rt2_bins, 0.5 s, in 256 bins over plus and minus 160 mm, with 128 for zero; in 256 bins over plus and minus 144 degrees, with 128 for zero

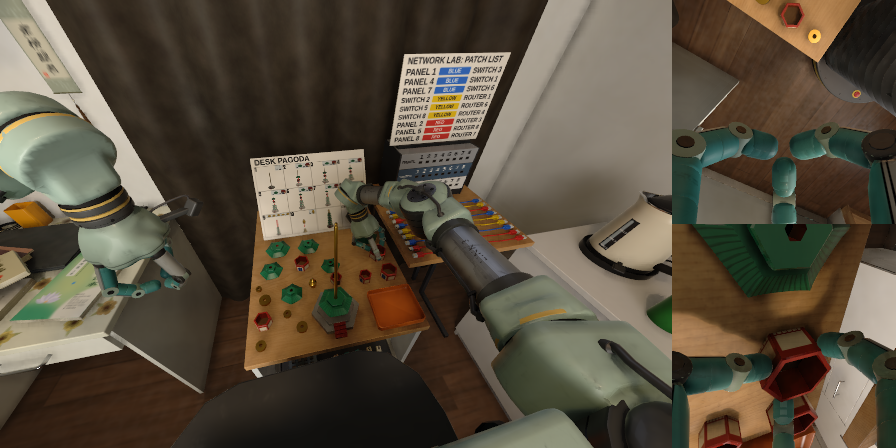R 595 -282 25, -22 -35 -91, -48 -77 42, 47, tips 0 -18 133, 33 18 147, -33 19 147. L 392 206 287, 0 0 -100, -50 -87 0, 11, tips 0 14 132, 12 -7 132, -12 -7 132. Base. Camera 109 -20 613, 73 -18 -66, -24 -97 0

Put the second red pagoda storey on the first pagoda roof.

0 120 137 176 128 128 128 198 128 128 128 128 128 128 128 128 128 128 128 128 128 128 128 235 128 128 128 128 128 128 128 128 128 128 128 128
